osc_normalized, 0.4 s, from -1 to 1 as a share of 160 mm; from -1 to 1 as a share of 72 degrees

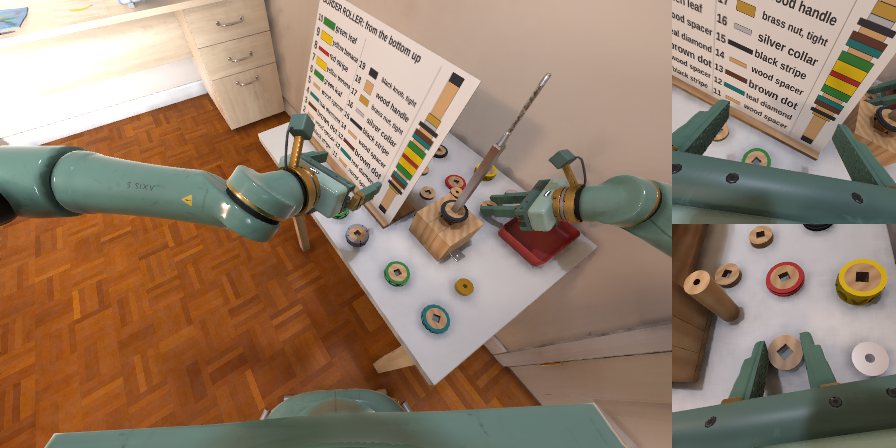R 540 -368 720, 53 47 -71, 67 -74 0, 34. L 538 -38 843, 66 -58 -47, -66 -75 -1, 110. Base. Camera 217 -3 1183, 53 -2 -85, -5 -100 0

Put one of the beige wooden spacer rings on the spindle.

[0.005, 0.108, 0.325, -0.003, 0.000, 0.054, 1.00, 0.000, 0.000, 0.000, 0.000, 0.000, 0.000, -1.00, 0.000, 0.000, 0.000]
